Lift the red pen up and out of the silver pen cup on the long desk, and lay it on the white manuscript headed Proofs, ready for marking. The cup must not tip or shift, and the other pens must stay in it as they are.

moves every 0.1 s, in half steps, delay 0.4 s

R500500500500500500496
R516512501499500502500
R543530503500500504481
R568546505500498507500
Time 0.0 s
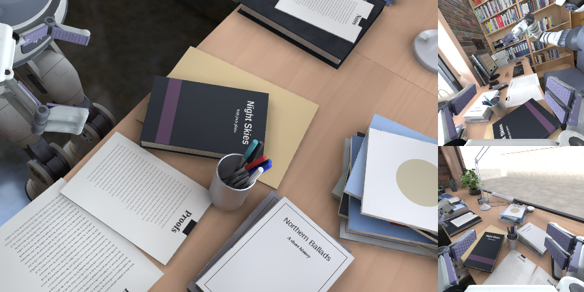C560 R468627345594533510510502401120e363644313 L515650419453507412419535546120e501654523

R579556505501498510461
R584560506501498510500
R584562506499500509460
R584564506499500509470
R584564506500498512460
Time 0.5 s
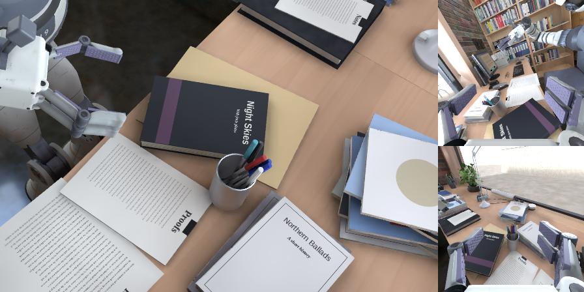C560 R478634346592537511511502401098e369642311 L515650419453507412419535546120e501654523

R586564507500498512475
R583564507500500512483
R581566506500500514500
R578566507499498516500
R568564508498498518500e574514521
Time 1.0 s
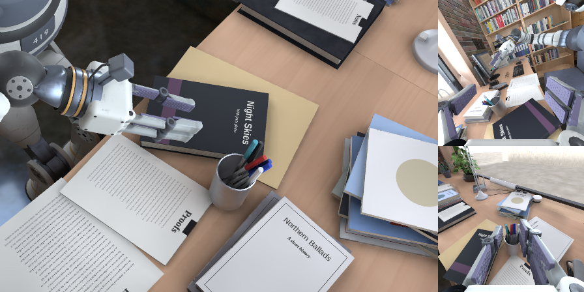C560 R501651347587547513513503401022e390640310 L515650419453507412419535546120e501654523

R552554507499498516500e564516522
R533536504500498512500
R513516501
R503502499
R500500500500502500500
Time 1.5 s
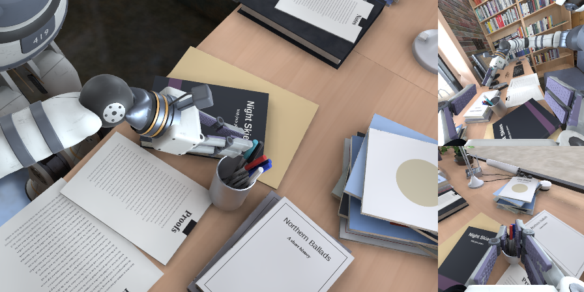C560 R521668349579560514514505401016e413642314 L515650419453507412419535546120e501654523

hold
hold
R511506502
R528514504
R539524506
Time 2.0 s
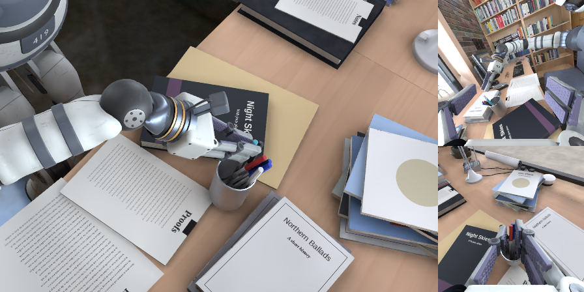C560 R524672350577563515514506401016e418644316 L515650419453507412419535546120e501654523

R541530507
R533532507
R521532504
R506530502
R496526500499500497500
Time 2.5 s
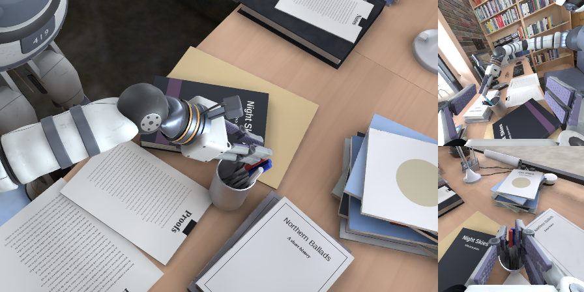C560 R531675351576563515514506401016e423645318 L515650419453507412419535546120e501654523

R490520501
R490516501
R494510498
hold
hold
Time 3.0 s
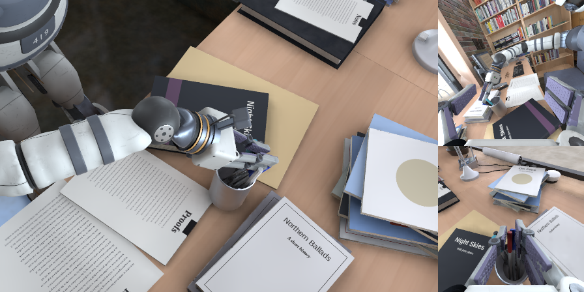C560 R534683351577562514514505401016e426649320 L515650419453507412419535546120e501654523

R500500500499500502484
hold
hold
hold
hold
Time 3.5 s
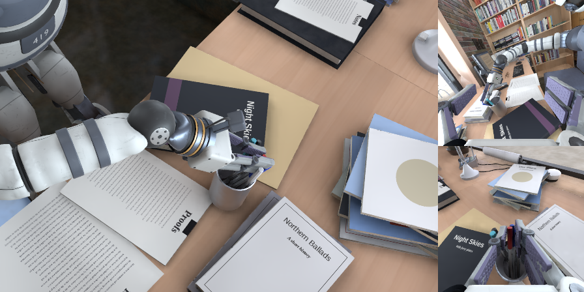C560 R532685351577562514514505401016e425650319 L515650419453507412419535546120e501654523

hold
hold
hold
R508486503
R517472503
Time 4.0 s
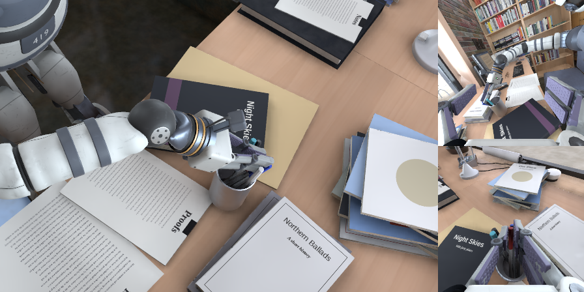C560 R532685351577563514514505401009e425649319 L515650419453507412419535546120e501654523

R522458502
R523450501
R525438502
R524432503
R522424502
R519420500
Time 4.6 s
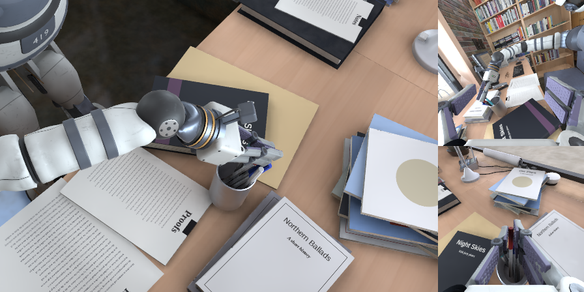C560 R536678352577563514515505401009e428647321 L515650419453507412419535546120e501654523

R512424500
R507438500
R503464499
R500488500501500498500
hold
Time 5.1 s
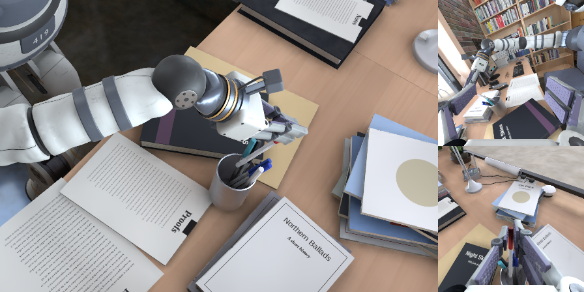C560 R542659352576563515515505401009e433639327 L515650419453507412419535546120e501654523

hold
R490502501490490505500
R477506502480480509500
R466510505474472512500
R456518506470466514500
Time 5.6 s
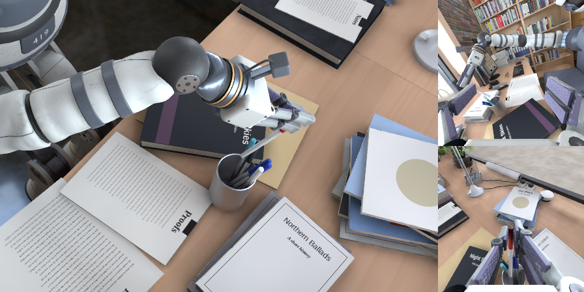C560 R542652352577562515515505401009e434635330 L515650419453507412419535546120e501654523

R448528507466464516500
R441536508465462518500
R436544507467462519500
R434550508467464519500
R431558508465464518500
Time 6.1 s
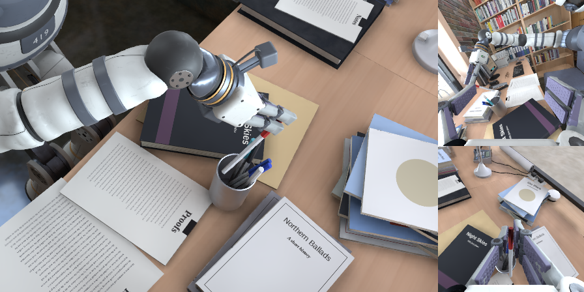C560 R534655353567572517537487408009e433634329 L515650419453507412419535546120e501654523

R431566508465462518500
R428572509468462517500
R429578507468464517500
R429582507468466517500
R434584508469466519500
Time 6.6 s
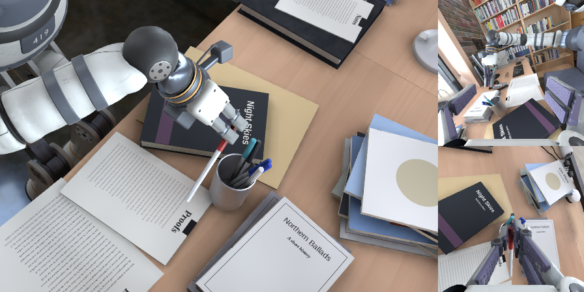C560 R518666355552584512565469430009e427634324 L515650419453507412419535546120e501654523

R439588507470468517500e498520492
R445590505472470515500e505522496
R455584504476476511500e510524499
R466576505484482511500
R479560503491490506500
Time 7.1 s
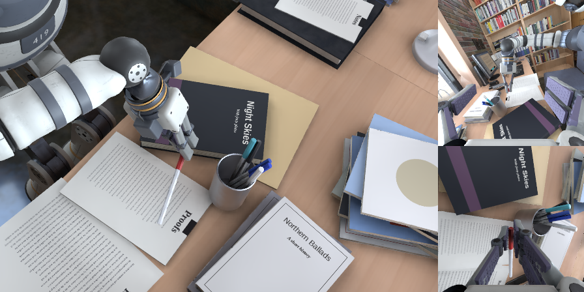C560 R498689358536593498588465469009e422637320 L515650419453507412419535546120e501654523

R489546502
R494530501
R498522499
hold
R500502500
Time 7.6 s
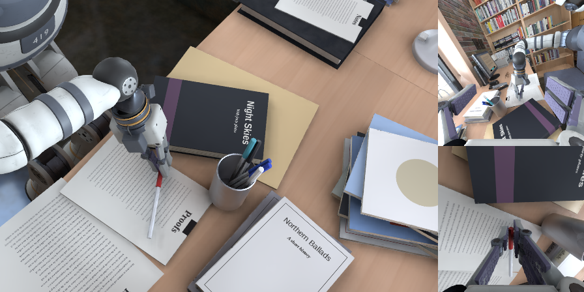C560 R489708359530595489595469490009e424643319 L515650419453507412419535546120e501654523

hold
R500500500
R500500500500500500513
hold
hold
hold
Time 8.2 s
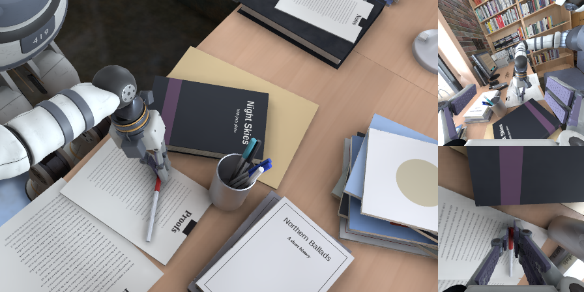C560 R489713359530595489595469490009e424645319 L515650419453507412419535546120e501654523

hold
R500502500
R500498500500500500507
R497478501
R494456501500500500540
R489434502500500500540
